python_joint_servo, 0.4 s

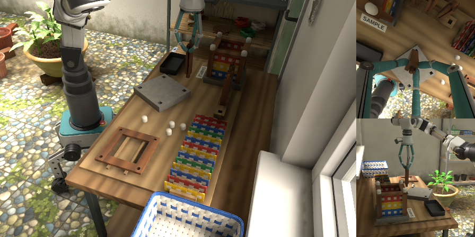R joints -10 119 31 100 -63 92 -34, 486 -362 1010, 1 0 -100, -54 -84 0, 16, tips 0 -24 200, 8 6 200, -8 6 200. Torso joints 213. Base. Camera 247 -1252 1481, 17 73 -67, 98 -19 5
arm.servo_j([-0.182, 2.076, 0.536, 1.744, -1.094, 1.599, -0.589])
arm.gripper.move(0.016)
arm.move_thumb(0.000, -0.024, 0.200)
arm.move_index(0.008, 0.006, 0.200)
arm.move_middle(-0.008, 0.006, 0.200)
torso.move(0.213)
base.move(0.000, 0.000, 0.000)

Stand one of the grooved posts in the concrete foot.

arm.servo_j([-0.239, 2.058, 0.645, 1.987, -1.083, 1.544, -1.173])
arm.gripper.move(0.001)
arm.move_thumb(0.000, -0.008, 0.196)
arm.move_index(0.001, -0.005, 0.196)
arm.move_middle(-0.001, -0.006, 0.196)
